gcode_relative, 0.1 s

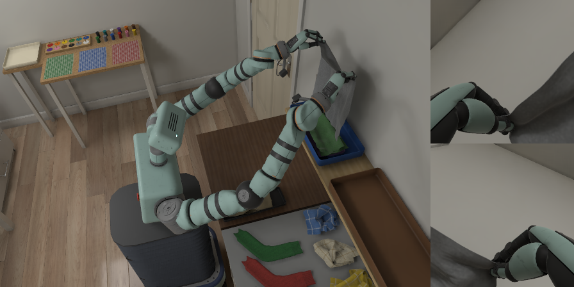R 706 -141 1536, 89 38 -27, 29 -1 96, 0, tips 12 35 105, 18 40 105, 3 38 106. L 704 63 1528, 95 -8 -29, -29 0 -96, 0, tips 13 -37 105, 18 -43 106, 4 -37 104. Base. Camera 181 -884 2262, 8 64 -76, 97 -22 -9

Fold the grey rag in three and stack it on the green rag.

T1 G91 G1 X8.1 Y-0.2 Z-3.4 A0.2 B-0.8 C0.1 S0.4
T2 G91 G1 X8.2 Y-0.2 Z-3.3 A0.0 B-0.8 C0.0 S0.1
